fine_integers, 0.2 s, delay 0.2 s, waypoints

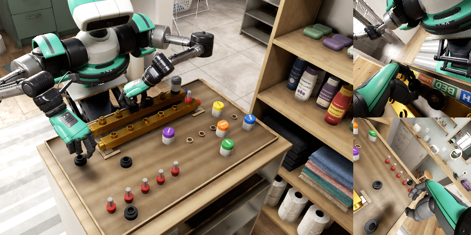R 582 -299 1022, 0 0 -100, 94 35 0, 28, tips 15 25 124, 24 68 125, 6 68 126, -10 40 66, -21 39 59. L 402 -16 941, -1 0 -100, 58 81 0, 33, tips 15 -24 124, 24 -72 125, 6 -72 126, -11 -42 56, -22 -42 51. Base. Camera 1216 -487 1707, -57 49 -66, 60 80 6
58156,-29886,102210,17905,25804,-60,2765,1487,2542,12441,2373,6830,12527,648,6785,12567,-1013,3985,6587,-2115,3903,5942,40241,-1622,94130,-9579,-29857,11,3271,1491,-2417,12413,2362,-7216,12515,627,-7161,12560,-1052,-4230,5597,-2197,-4175,5104,0,0,0

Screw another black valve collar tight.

58080,-29819,102183,17771,25805,-67,2798,1475,2555,12440,2373,6691,12522,646,6792,12564,-1024,3988,6558,-2080,3899,5932,40191,-1634,94134,-21198,-23217,-9,1882,1592,-3314,12214,2262,-6564,12415,627,-6509,12359,-1075,-4257,5567,-2156,-4171,5099,-33,0,6
